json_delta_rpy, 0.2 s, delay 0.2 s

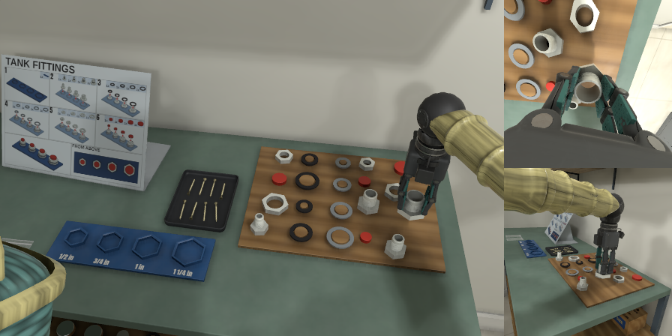R 736 -509 104, 0 0 -100, -21 -98 0, 38. Base. Camera -39 -262 869, 73 11 -67, 14 -99 -1

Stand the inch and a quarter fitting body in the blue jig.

{"arm": {"position": {"x": -14.4, "y": 44.8, "z": 0.2}, "rotation": {"roll": 0.2, "pitch": 0.1, "yaw": 0.8}, "grip": 0.31}}
